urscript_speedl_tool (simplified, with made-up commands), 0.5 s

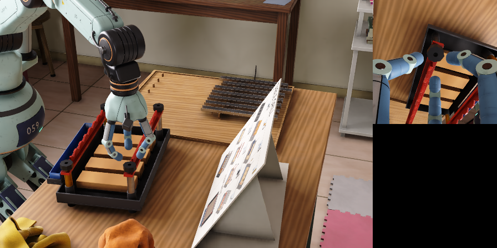R -133 637 1029, 0 100 0, -93 0 37, 37, tips 0 -27 147, 24 13 147, -23 13 146. Base. Camera 1585, 0 48 87, 100 1 0

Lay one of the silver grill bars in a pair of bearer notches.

speedl(in_tool([0.000, 0.000, 0.000, 0.00, 0.00, 0.00]), a=5)
rq_move(188)
set_thumb([0.000, 0.000, 0.000])
set_index([0.000, 0.000, 0.000])
set_middle([0.000, 0.000, 0.000])
set_base([0.000, 0.099, 0.005])
